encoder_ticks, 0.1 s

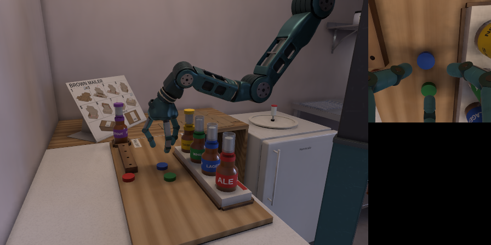R joints -60 30 79 -21 -75 -149, 371 433 1015, 0 -1 -100, -88 -48 0, 57, tips 0 -37 152, 32 18 152, -32 19 153. Torso joints 835. Base. Camera -162 963 1314, 62 -73 -28, -77 -64 0
1362,2394,2944,1812,1193,352,57,0,-37,152,32,18,152,-32,19,153,835,0,0,2048

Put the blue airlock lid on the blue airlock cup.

1367,2391,2841,1800,1296,396,58,0,-36,153,32,19,153,-33,19,152,835,0,0,2048
